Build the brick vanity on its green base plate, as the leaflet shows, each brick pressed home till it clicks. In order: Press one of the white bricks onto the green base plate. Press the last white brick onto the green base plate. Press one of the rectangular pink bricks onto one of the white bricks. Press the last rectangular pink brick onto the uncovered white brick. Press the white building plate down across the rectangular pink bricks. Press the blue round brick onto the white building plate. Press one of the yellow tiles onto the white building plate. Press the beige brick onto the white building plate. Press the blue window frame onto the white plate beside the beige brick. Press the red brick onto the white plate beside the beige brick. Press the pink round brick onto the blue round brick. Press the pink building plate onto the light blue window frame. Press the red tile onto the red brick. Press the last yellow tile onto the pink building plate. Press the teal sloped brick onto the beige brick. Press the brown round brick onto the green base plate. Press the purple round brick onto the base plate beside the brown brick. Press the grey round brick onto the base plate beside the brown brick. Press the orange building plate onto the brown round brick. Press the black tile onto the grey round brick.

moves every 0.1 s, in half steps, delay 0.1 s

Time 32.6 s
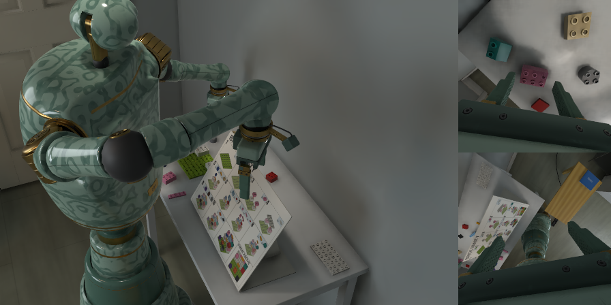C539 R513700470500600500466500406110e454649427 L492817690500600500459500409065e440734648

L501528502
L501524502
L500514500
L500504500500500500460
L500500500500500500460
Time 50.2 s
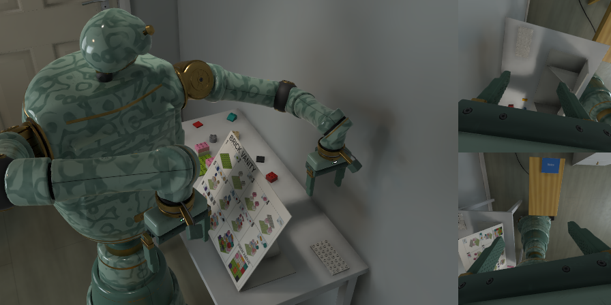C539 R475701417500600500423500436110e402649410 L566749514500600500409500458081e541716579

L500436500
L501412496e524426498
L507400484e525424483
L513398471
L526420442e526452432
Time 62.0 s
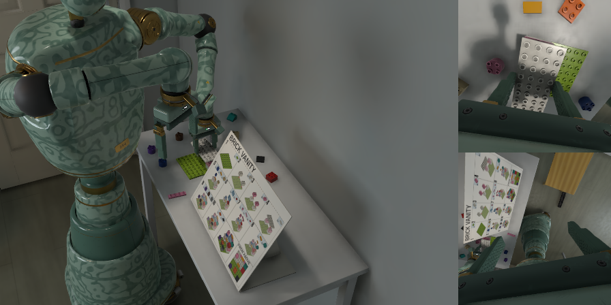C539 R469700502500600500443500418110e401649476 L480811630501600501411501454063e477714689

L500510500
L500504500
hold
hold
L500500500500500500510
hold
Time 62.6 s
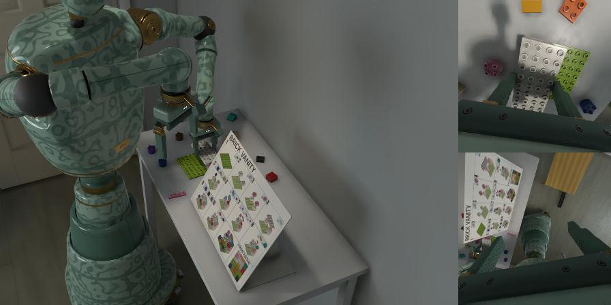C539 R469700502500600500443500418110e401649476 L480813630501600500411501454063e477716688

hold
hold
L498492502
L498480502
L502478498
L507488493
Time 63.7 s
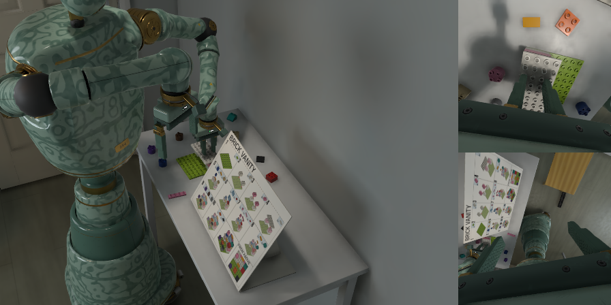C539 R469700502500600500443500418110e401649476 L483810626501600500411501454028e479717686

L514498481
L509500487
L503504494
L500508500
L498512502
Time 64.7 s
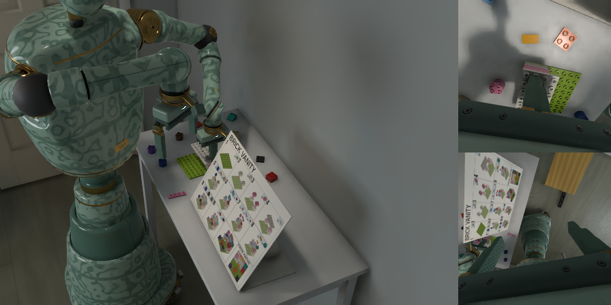C539 R468700502500600500443500418110e401649476 L488812620500600501411501454000e479722683

L498504502498500500500
L498494502
L495486506
L488484519
L478492540
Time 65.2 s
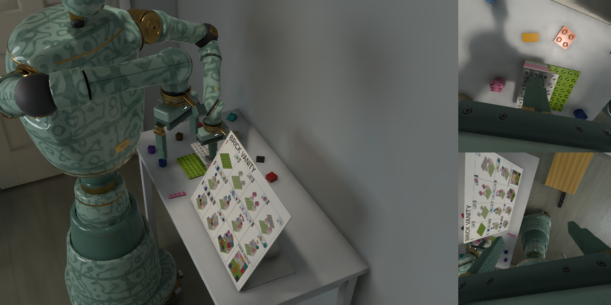C539 R469700502500600500443500418110e401649476 L487810621500600500411500454000e479720684

L471498556
L468498563
L466498561
L466500561
L474502548
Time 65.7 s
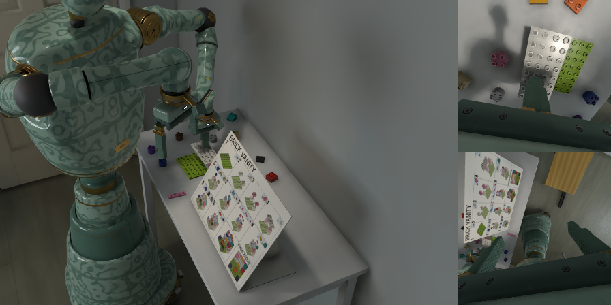C539 R469700502500600500443500418110e401649476 L479809636500600500411500454000e477709691

L485504529
L493508511
L498512504
L500516500
L500520500
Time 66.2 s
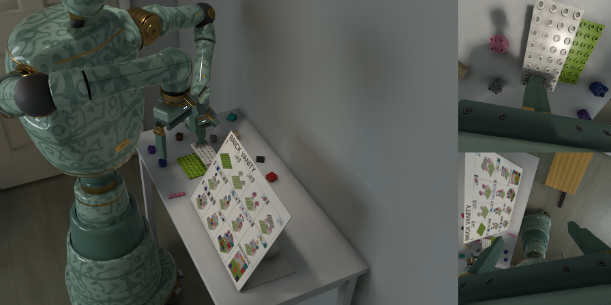C539 R469700502500600500443500418110e401649476 L476811642500600500411500454000e477705693

L500524500
hold
L500514500
L500502500
L500496500
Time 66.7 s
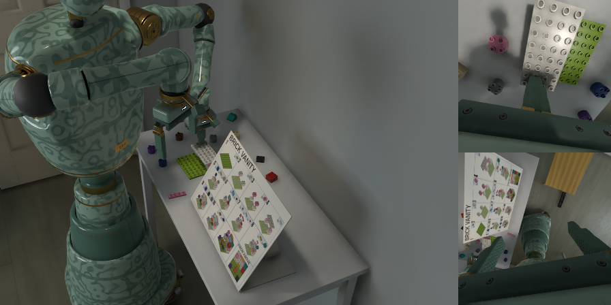C539 R468701502500600500443500418110e401649476 L476812642501600500411501454000e476706693

hold
hold
hold
L500498500
L498492500
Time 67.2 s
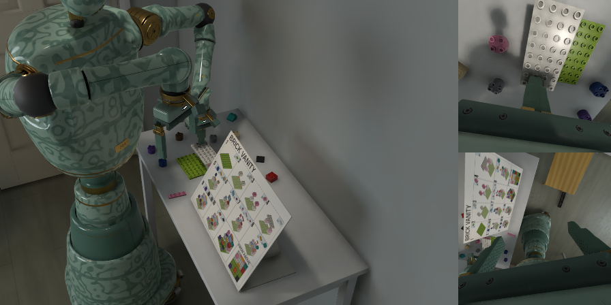C539 R469700502500600500443500418110e401649476 L476811642500600500411500454000e477705693

L496480500
L476474494
L443476483
L412484472500500500540
L395492466500500500540
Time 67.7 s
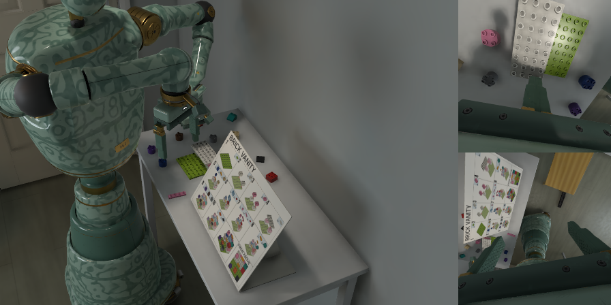C539 R469700502500600500443500418110e401649476 L468806639500600500411500454000e477703694

L389500462500500500540
L387504458
L408518455
L448542455
L479552466
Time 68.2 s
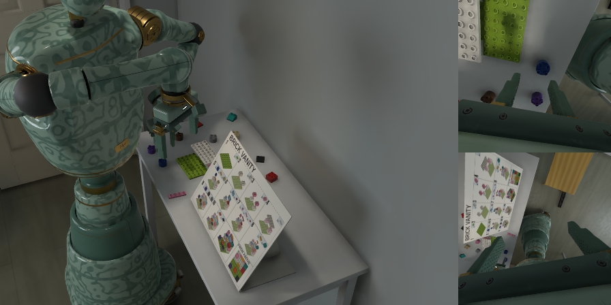C539 R468700502500600500443500418110e401649476 L443808630500600500412500453049e467723691

L493544483
L498528496
hold
hold
hold
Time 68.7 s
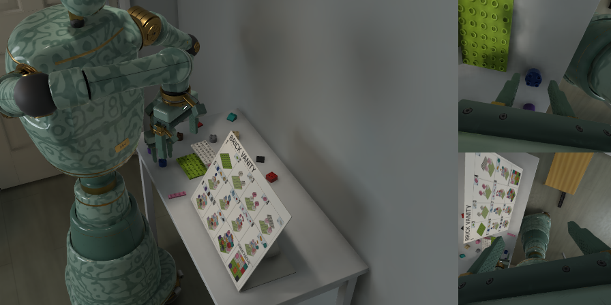C539 R468700502500600500443500418110e401649476 L440817625500600500412500453049e462733687

hold
hold
L498500500e477504510
Le456506518
Le448506519
Le446506517
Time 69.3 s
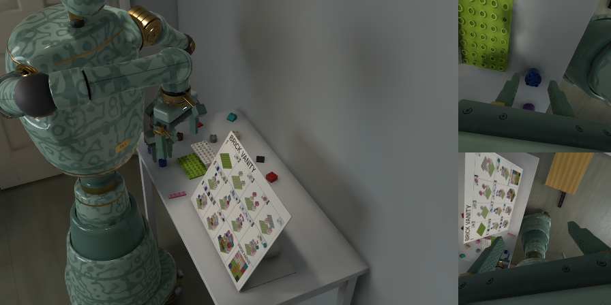C539 R469700502500600500443500418110e401649476 L440817625500600500412500453049e458733689

Le444508515
Le451508510
hold
hold
hold
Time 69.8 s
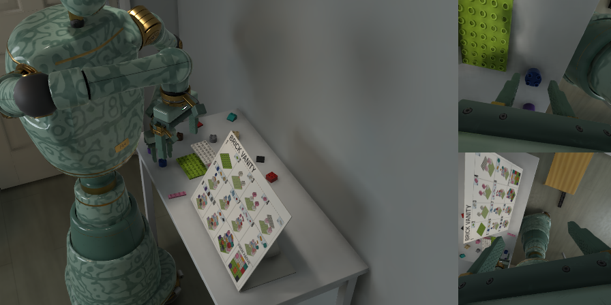C539 R468700502500600500443500418110e401649476 L440817625500600500412500453049e446735692

L498504502498498500500
L498510504
L497520506
L498528504500498502500
L498524502
L500516500500500500500
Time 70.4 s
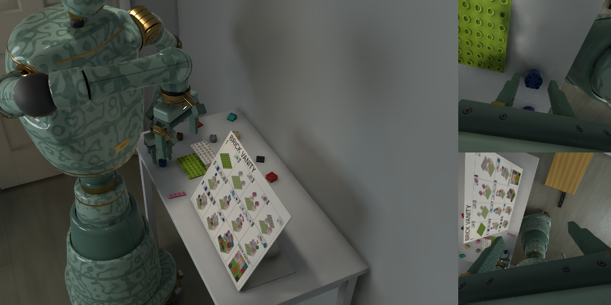C539 R469700502500600500443500418110e401649476 L440821626500600500412500452049e445735692

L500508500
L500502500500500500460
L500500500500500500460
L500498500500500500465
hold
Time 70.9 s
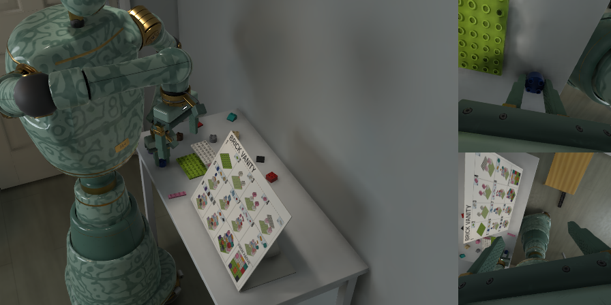C539 R469700502500600500443500418110e401649476 L440824626500600500412500452030e445736691

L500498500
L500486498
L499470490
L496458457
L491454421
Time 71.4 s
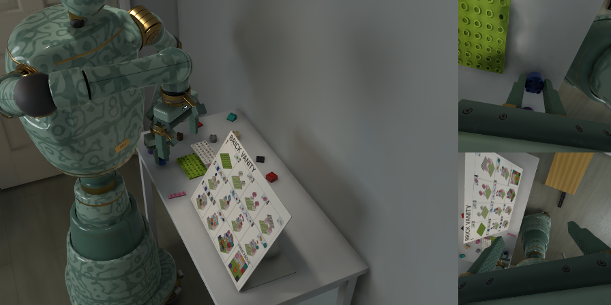C539 R469700502500600500443500418110e401649476 L440820625500600500412499452030e445736691

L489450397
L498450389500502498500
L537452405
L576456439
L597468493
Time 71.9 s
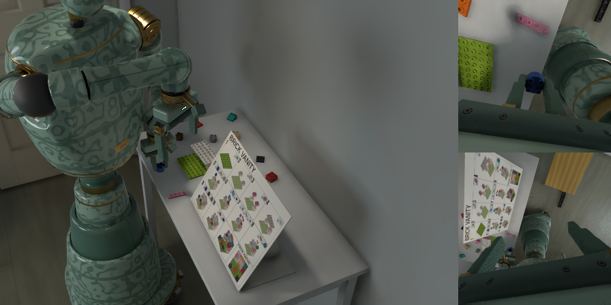C539 R468700502500600500443500418110e401649476 L444806599500600500412500453030e437753673

L599480541
L583486582500500500500
L562490608
L551494621500500500500e533386605
L545498621e524378591
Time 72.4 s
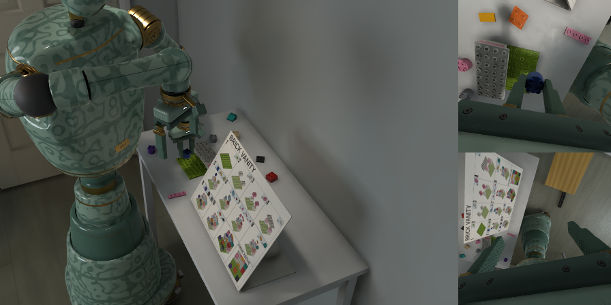C539 R469700502500600500443500418110e401649476 L465801617500600499412500453030e450741685

L542504612e524380570
L537512598e518400548
L524522562
L510526527
L501518506
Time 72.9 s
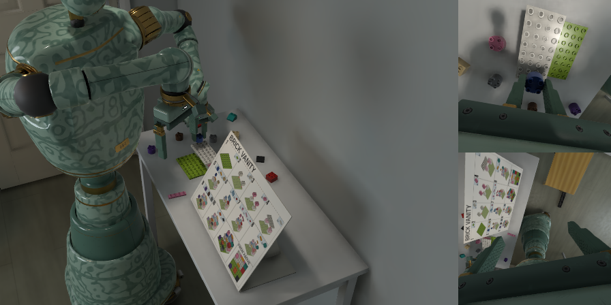C539 R469700502500600500443500418110e401649476 L474805640500600499412500453030e455715701

hold
hold
hold
L500510502
L500518504
L500518502
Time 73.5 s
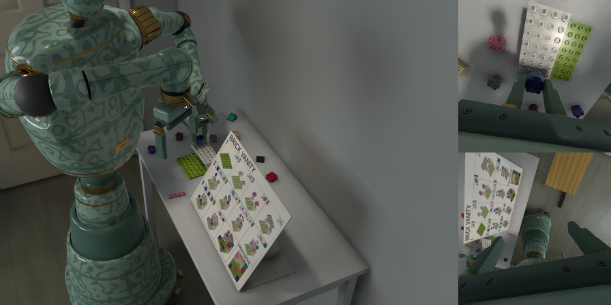C539 R469700502500600500443500418110e401649476 L475807641500600500412500453030e454717701

L500510500
L500510500
L500512500
L500514502
L500516500
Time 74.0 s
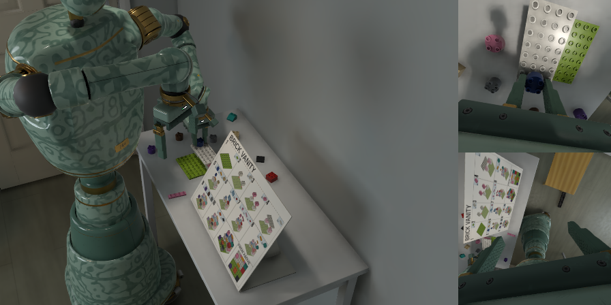C539 R468700502500600500443500418110e401649476 L475810641500600500412500453030e452720700

hold
hold
L498508502
L498502500
L498500500
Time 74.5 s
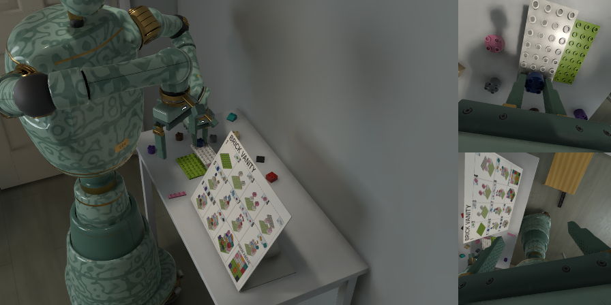C539 R468701502500600500443500418110e401649476 L475811641500600500412500453030e453720700

hold
hold
hold
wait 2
L500500500500500502511
hold
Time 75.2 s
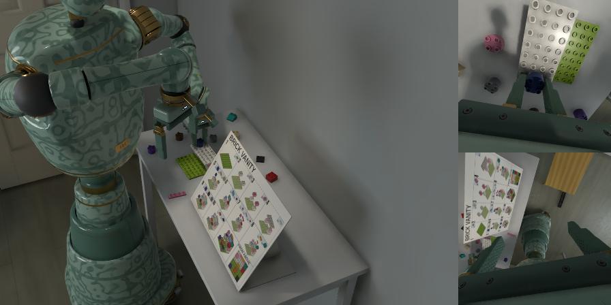C539 R469700502500600500443500418110e401649476 L475811641500600500412500453030e452720700

hold
hold
L500492500
L498480500
L505464492500498498500
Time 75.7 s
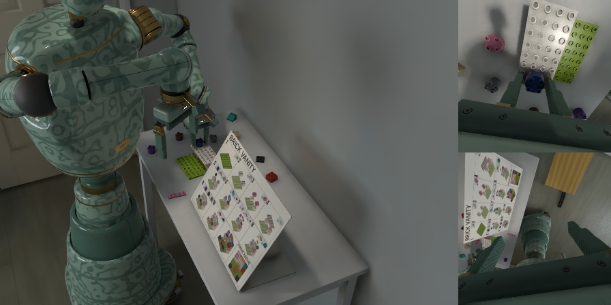C539 R469700502500600500443500418110e401649476 L475810641499600500412499453041e453719700

L516446483500496498500
L535444463500494500500
L558454441500490500500
L571482426500486500526
L573514422500484500500
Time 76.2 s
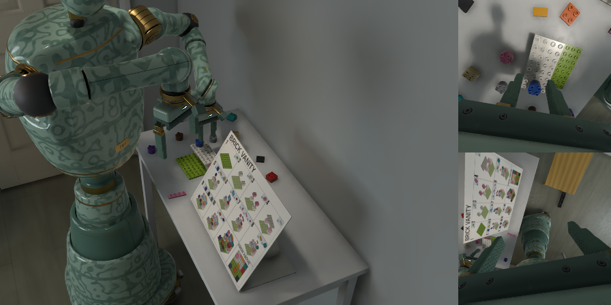C539 R469700502500600500443500418110e401649476 L484797631501600500415500448041e462717698

L569544426500484500500
L560566433500486500500e502596416
L549576444498488500500
L538576457498488498500
L525566472500492498500
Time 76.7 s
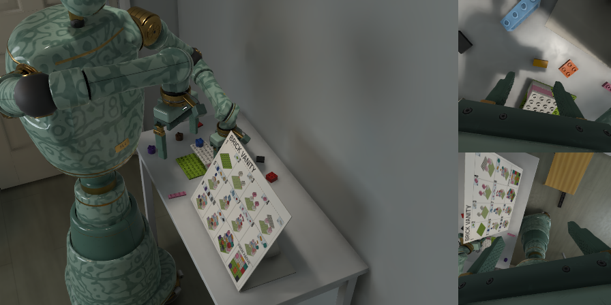C539 R469700502500600500443500418110e401649476 L500812614499600500423499437067e465741677

L511546487500496498500
L502526498
hold
hold
hold
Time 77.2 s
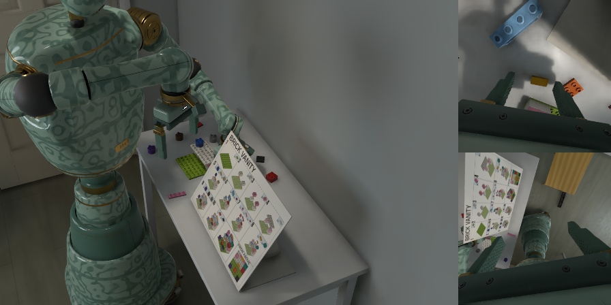C539 R469700502500600500443500418110e401649476 L503821611500600500424500435067e464747669

hold
hold
L500500502
hold
hold
L500500500
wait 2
L499506506
L499512508500498500500
L497514506
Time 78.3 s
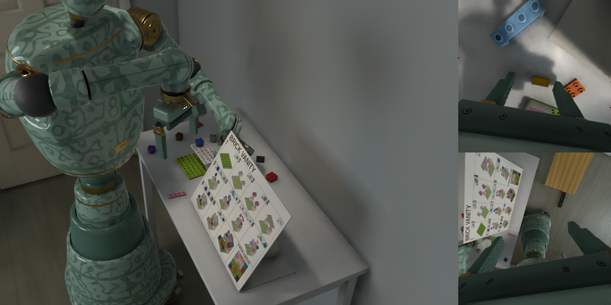C539 R469700502500600500443500418110e401649476 L503822612500600500425500434067e464747669

L498514504
hold
L500502500
hold
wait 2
L498498500500500500460
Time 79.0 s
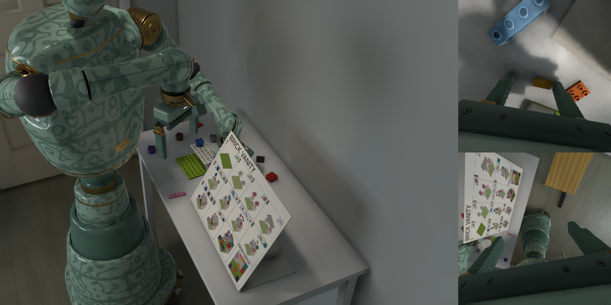C539 R469700502500600500443500418110e401649476 L503825612500600500425500434067e463747669

L498498500500500500460
L500500502500500500460
L500500502500500500490
L500498500500500500490
L500488500500500500490
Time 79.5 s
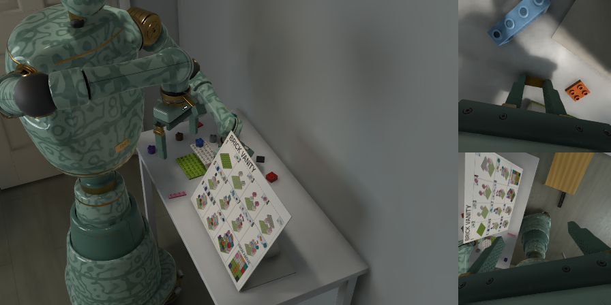C539 R469700502500600500443500418110e401649476 L502825612500600500425500434031e463747669

L500474500500496500500
L496450502500478500500
L489432505500456500500
L477426512500436500500e489482533
L464430519500424500500e480482538
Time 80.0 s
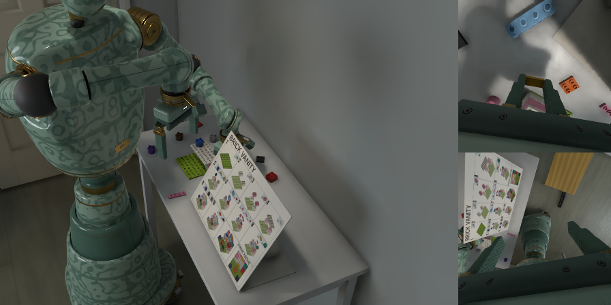C539 R469700502500600500443500418110e401649476 L502815613500600499437500423031e464745673

L449448528500420502500e472482542
L439468535500420502500e462482545
L430484538500420502500e446484543
L426496539500420500500e434486540
L428508538502428500500e427492533
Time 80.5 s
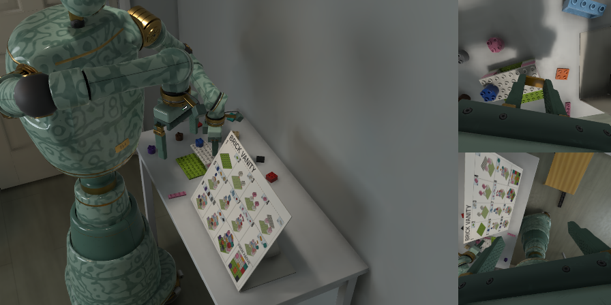C539 R469701502500600500443500418110e401649476 L490803619500600499497499400031e454740685

L435516534502442500500e426496523
L460522522500466500500
L483522511500486500500
L496514502
hold
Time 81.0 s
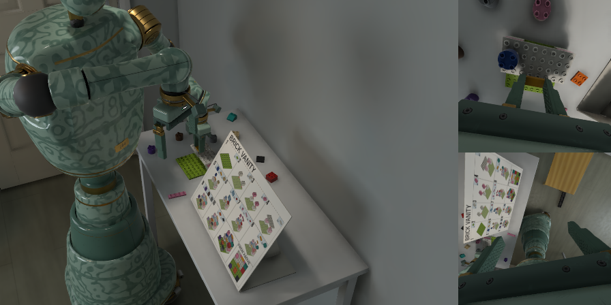C539 R468700502500600500443500418110e401649476 L475807628500600499546499411031e439739690

hold
L498500500
L500502500
L500510502
L500516502500500502500
L500516502
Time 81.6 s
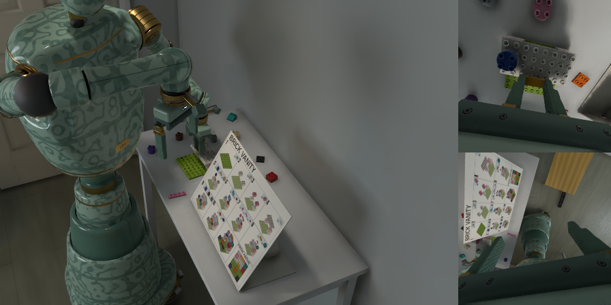C539 R469700502500600500443500418110e401649476 L475808628500600499546499411031e439739689

L500510502
L500504500
hold
hold
L498504500
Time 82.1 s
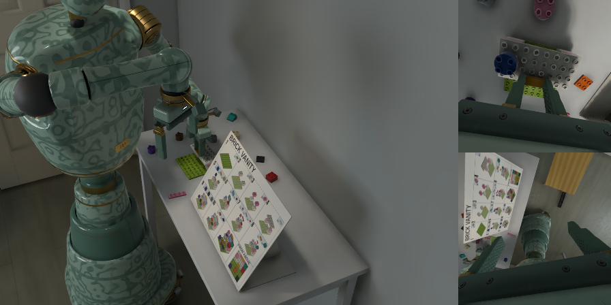C539 R469700502500600500443500418110e401649476 L475811628499600499546499411031e439740689

L500508500
L500510502
L500512502
L500514502
hold
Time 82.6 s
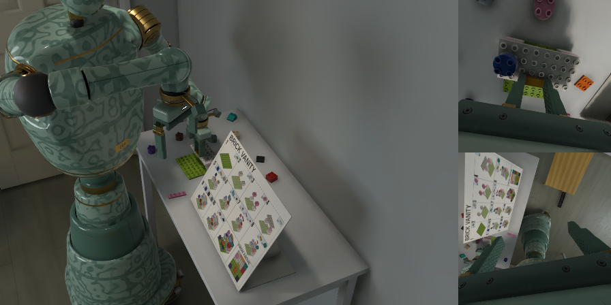C539 R468700502500600500443500418110e401649476 L475812628500600499546499411031e438740689

L500512502
L500508502
L500504502
L500502502
hold
hold
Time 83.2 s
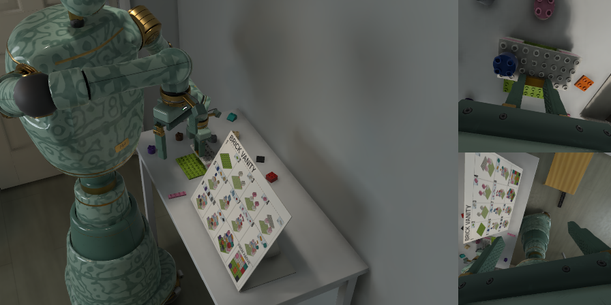C539 R468701502500600500443500418110e401649476 L475812628500600499546499411031e438740689

L500502502500500500510
hold
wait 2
L500496500
L498480500
L500454502500494500500
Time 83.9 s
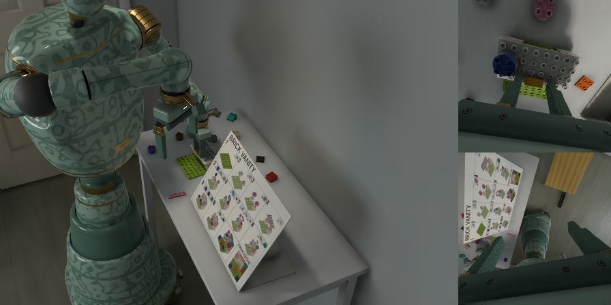C539 R469700502500600500443500418110e401649476 L475811628499600499546499411041e438740689

L504422504500484500500
L514404517500472500509
L531400537502456500500e523448536
L549414559502442500500e513446535
L567444578502436500500e497456530
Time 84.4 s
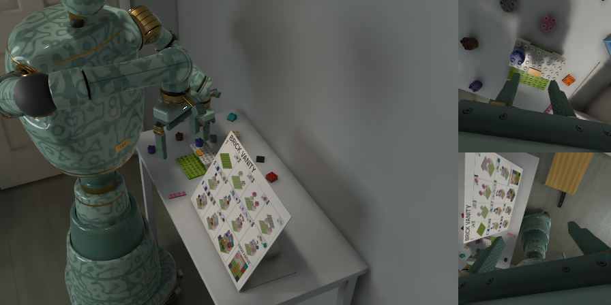C539 R469700502500600500443500418110e401649476 L478791632500600499563499423050e442731695

L578472591502432500500e488472519
L583490600502432500500e491486509
L581510598502436500500e498500502
L576534593502442500500e505514490
L565560580502454498500e508528481
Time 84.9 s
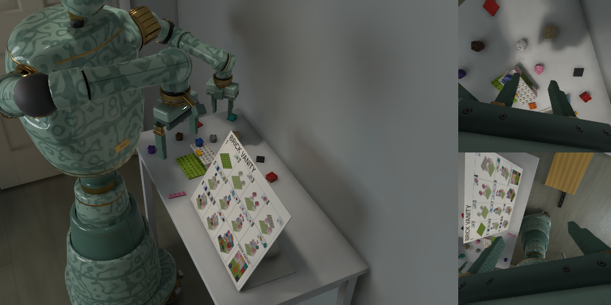C539 R468701502500600500443500418110e401649476 L498784655500600499596500472050e441725700

L547590558502474498500e507546468
L529608535502490498500e504556460
L513610515e500556456
L502594504
L498566500
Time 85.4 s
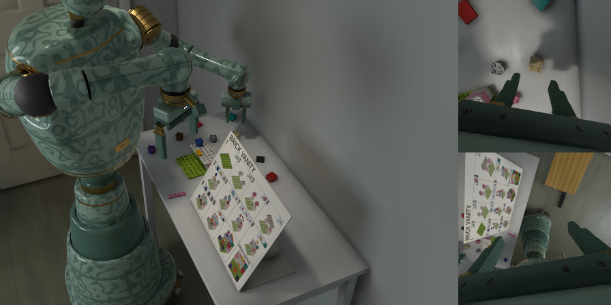C539 R469700502500600500443500418110e401649476 L509808669499600500600501494050e443736692

L498536500
L500514500
L500504500
hold
hold
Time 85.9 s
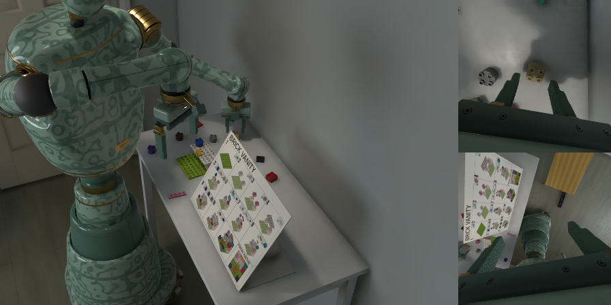C539 R469700502500600500443500418110e401649476 L509817669500600500600500494050e443740688

L500504504
L499508508
L499518510
L499526508500498500500
L500524504
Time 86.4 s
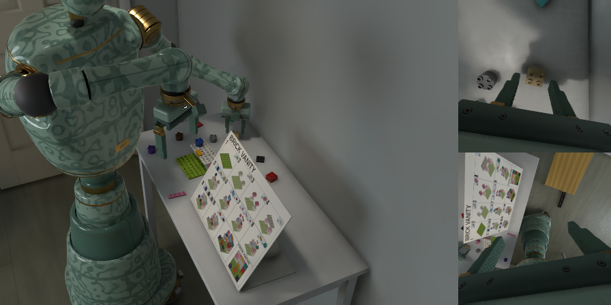C539 R469700502500600500443500418110e401649476 L509819670500600500600500494050e443741687

L500516500
L500508500
L500502500500500500460
L500498500500500500460
L500498500500500500470
